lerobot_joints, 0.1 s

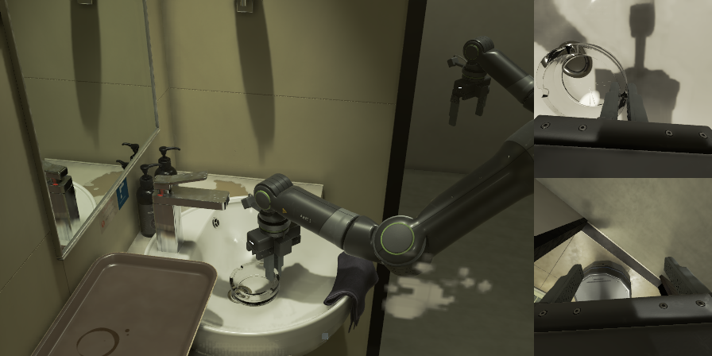R joints 48 11 68 13 -115 8, 641 -234 924, 0 0 -100, 0 -100 0, 110. L joints 17 52 67 49 -92 -14, 470 594 832, 0 0 -100, -1 -100 0, 10. Torso joints 742. Camera -376 1195 1704, 70 -49 -52, -57 -82 0
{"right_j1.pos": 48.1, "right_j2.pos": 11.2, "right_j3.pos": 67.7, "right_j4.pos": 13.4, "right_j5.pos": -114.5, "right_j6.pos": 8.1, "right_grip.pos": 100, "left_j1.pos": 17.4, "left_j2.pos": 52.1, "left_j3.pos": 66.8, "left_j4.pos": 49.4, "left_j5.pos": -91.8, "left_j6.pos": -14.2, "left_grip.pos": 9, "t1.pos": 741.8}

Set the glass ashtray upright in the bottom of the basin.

{"right_j1.pos": 48.1, "right_j2.pos": 11.2, "right_j3.pos": 67.7, "right_j4.pos": 13.5, "right_j5.pos": -114.5, "right_j6.pos": 8.0, "right_grip.pos": 100, "left_j1.pos": 17.3, "left_j2.pos": 52.2, "left_j3.pos": 67.2, "left_j4.pos": 49.2, "left_j5.pos": -91.9, "left_j6.pos": -14.0, "left_grip.pos": 7, "t1.pos": 741.9}
